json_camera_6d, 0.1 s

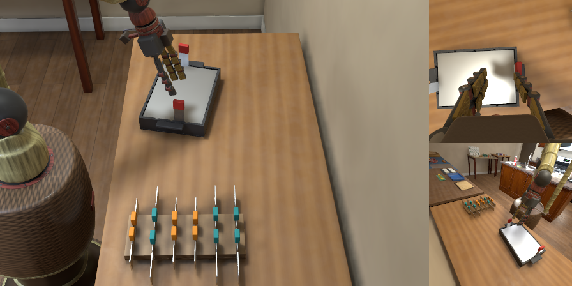R -115 -175 1517, 31 69 65, -19 72 -67, 57. Camera 1121, -1 -70 -72
{"arm": {"position": [-0.115, -0.175, 1.517], "rotation": [0.931, -0.087, -0.356, -0.190, 0.715, -0.673], "gripper": 0.057}}

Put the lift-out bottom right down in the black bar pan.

{"arm": {"position": [-0.107, -0.202, 1.547], "rotation": [0.967, 0.019, -0.255, -0.192, 0.711, -0.676], "gripper": 0.097}}
